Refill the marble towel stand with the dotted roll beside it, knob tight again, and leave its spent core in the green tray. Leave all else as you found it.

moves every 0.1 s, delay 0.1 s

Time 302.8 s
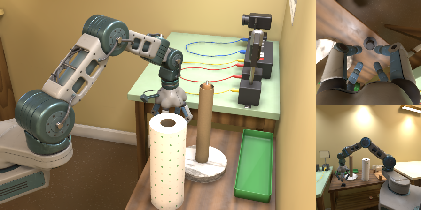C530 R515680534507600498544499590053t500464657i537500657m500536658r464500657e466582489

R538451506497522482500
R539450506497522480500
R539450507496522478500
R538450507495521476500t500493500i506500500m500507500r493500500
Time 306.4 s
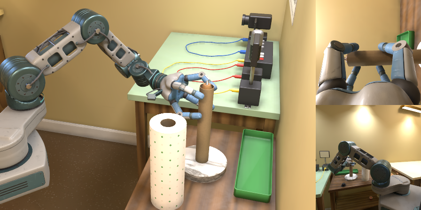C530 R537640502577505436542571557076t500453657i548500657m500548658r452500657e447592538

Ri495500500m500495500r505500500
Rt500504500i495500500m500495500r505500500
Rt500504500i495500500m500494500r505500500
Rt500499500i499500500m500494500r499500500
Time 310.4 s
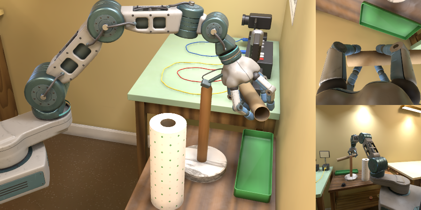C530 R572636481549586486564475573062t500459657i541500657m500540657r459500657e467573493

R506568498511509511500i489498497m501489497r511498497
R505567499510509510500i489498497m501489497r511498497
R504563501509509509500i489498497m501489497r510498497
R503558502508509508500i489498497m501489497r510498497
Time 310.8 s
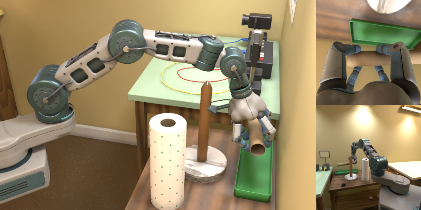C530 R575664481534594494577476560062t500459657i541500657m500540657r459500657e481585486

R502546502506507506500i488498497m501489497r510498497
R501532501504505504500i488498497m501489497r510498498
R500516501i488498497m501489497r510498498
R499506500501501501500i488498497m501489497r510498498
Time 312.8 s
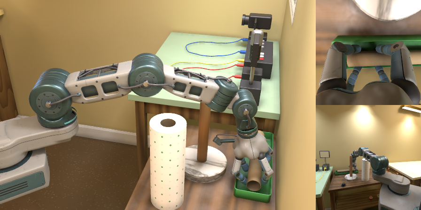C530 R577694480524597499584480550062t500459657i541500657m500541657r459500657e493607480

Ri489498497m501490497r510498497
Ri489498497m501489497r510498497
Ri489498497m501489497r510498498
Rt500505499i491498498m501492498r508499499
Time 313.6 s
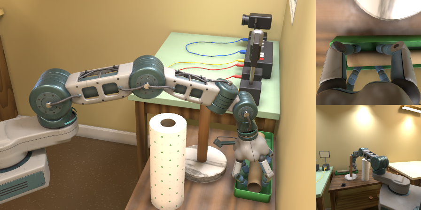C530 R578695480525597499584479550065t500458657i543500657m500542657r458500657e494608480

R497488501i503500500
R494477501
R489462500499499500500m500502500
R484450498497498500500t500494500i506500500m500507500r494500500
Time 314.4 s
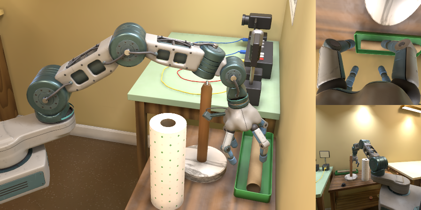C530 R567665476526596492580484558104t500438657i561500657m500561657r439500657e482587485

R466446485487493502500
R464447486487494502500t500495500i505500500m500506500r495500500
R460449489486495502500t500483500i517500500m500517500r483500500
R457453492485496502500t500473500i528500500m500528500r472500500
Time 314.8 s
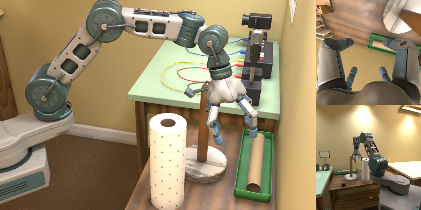C530 R552642470526594478574496568114t500433657i566500657m500566657r434500657e468572489

R451459498484499501500t500479501i521500501m500521501r479500501
R446468504483501500500i515500499m500515499r485500499e458485527
R442484510478501500500t500496500
R441500515473499500500i503500500
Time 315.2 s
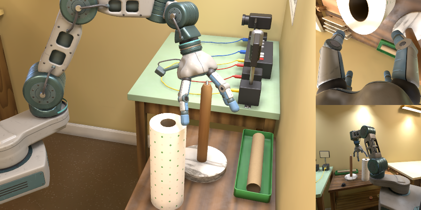C530 R532626469527586458572511569160t500408658i591500658m500591658r408500658e449562498

R446516517469496501500r499500500
R453527516466493502500
R462533515465492505500
R468535514467492506500
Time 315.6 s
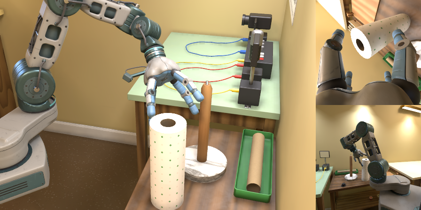C530 R510633475531561427566541563160t500407658i593500658m500593657r406500657e435561512

R476530511473494506500
R484522507480496504500
R492512503489498503500
R497505501
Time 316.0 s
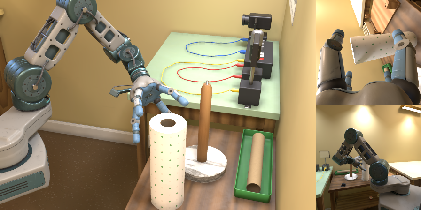C530 R501644479534535413558566549160t500407658i593500658m500593657r406500657e440573529

hold
hold
hold
hold
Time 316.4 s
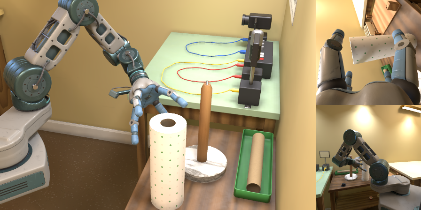C530 R501644479534534412557567548160t500407658i593500658m500593657r406500657e441575531

R503507492
R506514484500499500500
R508518478
R509518477
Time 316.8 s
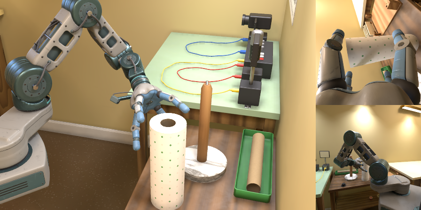C530 R503648475535534413556567549160t500407658i593500658m500593657r406500657e444576530

R509518477
R509518477
R508515479
R506512483
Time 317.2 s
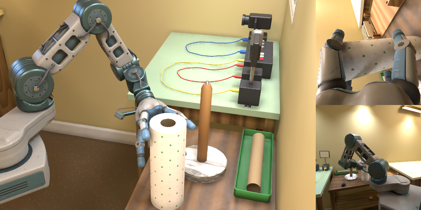C530 R506656465535534413557567548160t500407658i593500658m500593657r406500657e452580526

R504507491
hold
hold
Ri495500500m500494500
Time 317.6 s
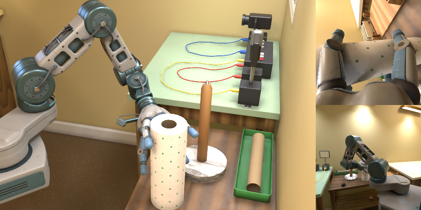C530 R508658462535534413556567549160t500407658i593500658m500593657r406500657e456581524

hold
hold
Ri496500499m500495500
Ri496500499m500495500
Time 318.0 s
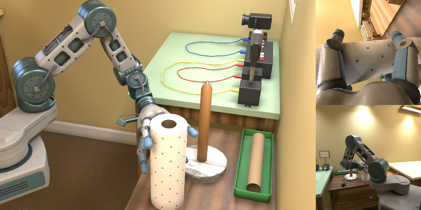C530 R508658462535534413556567549160t500407658i588500658m500587657r406500657e455581524

Ri496500500m500495500
Ri495500500m500495500
Ri495500500m500495500
Ri495500500m500495500
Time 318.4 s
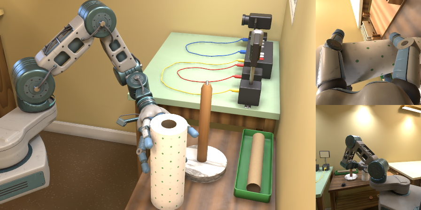C530 R508658462535534413556567549155t500407658i583500658m500581658r406500657e455581524

Ri495500500m500501500
Ri495500500m500501500
Rt500502501i498500501m500496501r503500502
Rt500506503i492500502m500489502r510500504
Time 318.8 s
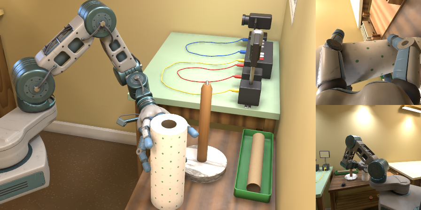C530 R508658462535534413556567549155t500407658i578500657m500581657r406500657e455581524

Rt500510503i485500502m500482502r517500505
Rt500511503i482500502m500481502r517500505
Ri482500501r513500503
Ri482500501m500484501
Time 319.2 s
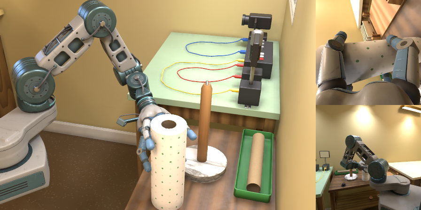C530 R508658462535534413556567549142t500414660i576500658m500575658r415500661e455581524

Ri482500501m501485501r508500502
Rm501485501r505500502
R500498500m502486501
R500489500t501502501m502486501
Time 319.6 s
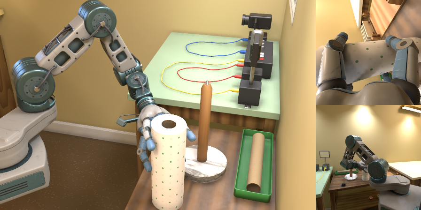C530 R508658462535534413556567549137t500416661i574500658m500573659r417500661e455581524

R500479501500499500500t501502501m502486501
R502472503501498500500t501502501m503486501
R505467506502496501500t501502501i484501501m503486501r505501501
R508460510502493503500t501502501i484501501m503486501r505501501
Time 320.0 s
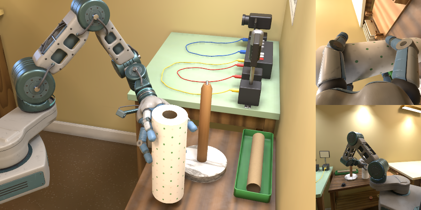C530 R508649463537535414555566551137t500416661i573500659m500573659r417500662e451576522

R511453513502490503500t501502500i483501501m503486501r504501501
R513447516503488503500t501503500i483501501m504486500
R514444517503486502500t501502500i483501501m504486500e458476481
R514443517502486501500t501501501i485501502m504486501r503501501e459481482
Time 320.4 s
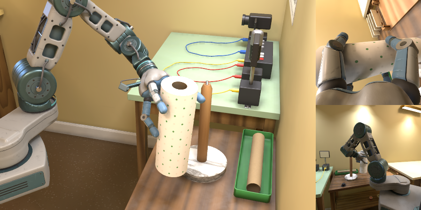C530 R514629469547541422543567561136t500417661i573500659m500572659r418500661e437563515

R513442518501485500500t501501501i485501501m504486501r503501501
R513442518500484499500t501502500i485501501m505486501r503501500
R512442516500484498500t502502500i484501501m505486501r502501500
R511442516499485496500t502502500i484501501m505486501r502501500
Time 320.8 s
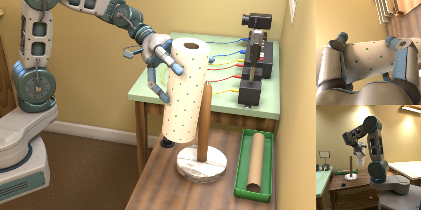C530 R520604477563542435528566570136t500417661i573500659m500572659r418500661e421556507

R511443516498485495500t502501501i485501501m505485501r501501501
R511447515498485495500t502501501i485501501m505485501r501501501
R509452514498487494500t502501501i485501501m505485501r501501501
R507462511498490495500t502501500i484501501m506485501r501501500
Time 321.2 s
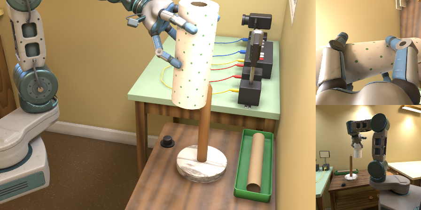C530 R525581484578537450516566573137t500416661i573500659m500572659r417500661e411555500

R505474508498493496500t502501500i484501501m505485501r501501500
R503487503t502501500i484501501m505485501r501501500
R501495501t502501500i485501501m505485501r501501500
R500499500t502501500i485501501m505485501r501501500
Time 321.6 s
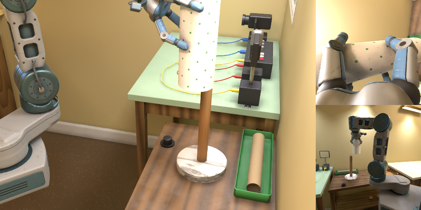C530 R527572486583533456512567573137t500416661i573500659m500572659r417500661e409555498

Rt502501500i485501501m505485501r501501500
Rt502501500i485501501m505485501r501501500
Rt502501501i485502501m505485501r501501501
Rt502501501i485502501m505485501r501501501
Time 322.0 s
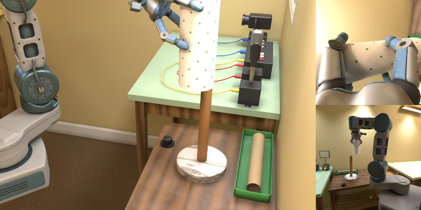C530 R527571486584532456513567573136t500417661i573500659m500572659r417500661e409555498

Rt502501500i485502501m505485501r502501500
R501500502t502501500i484502501m505485501r502501500
R507500510t502501500i485502501m505485501r502501500
R513501520t502501500i485502501m505485501r501501500
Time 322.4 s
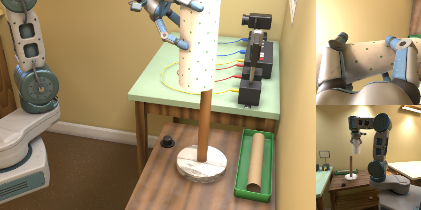C530 R527572487584532456513567573137t500417661i573500659m500572659r417500661e409555498

R519502528t502501500i485502501m505485501r501501500
R520503531t502501500i485502501m505485501r501501500
R516508525t502500501i485502501m505485501r501501501
R510514515t502500501i485502501m505485501r501501501
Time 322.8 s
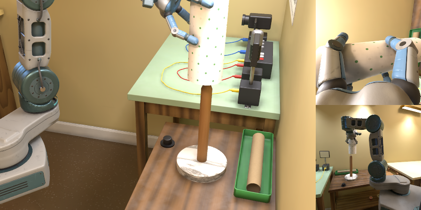C530 R535573499583533456513567573136t500417660i573500659m500572659r418500661e418555505

R504519506t502501500i485502501m505485501r501501501
R501523501t502501500i484502501m505485501r501501500
R500523500t502501500i484502501m505485501r501501500
R500523500t502501500i485502501m505485501r502501500
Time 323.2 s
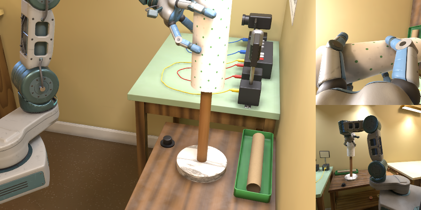C530 R537581501584532456513567573137t500416661i573500659m500572659r417500661e421556508

R500527500t502501500i485502501m505485501r501501500
R500535500t502501500i485502501m505485501r501501500
R500546500t502500501i485502501m505485501r501501501
R500555500t502500501i485502501m505485501r501501501
